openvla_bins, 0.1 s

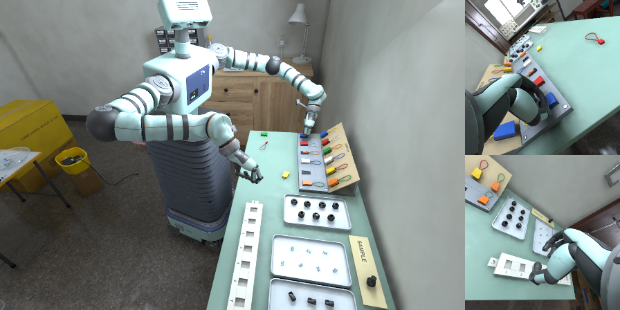R 49 81 742, 6 78 62, 81 32 -49, 16, tips 14 19 91, 14 60 92, 5 36 62. L 354 -96 1162, -9 78 62, 20 -60 78, 0, tips 15 -33 90, 16 -43 91, 5 -37 62. Base. Camera 688, -6 -78 -62

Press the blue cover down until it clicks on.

128 128 128 128 128 128 53 128 128 128 128 128 128 128 128 128 128 131 131 128 128 128 1 128 128 128 128 128 128 128 128 128 128 128 128
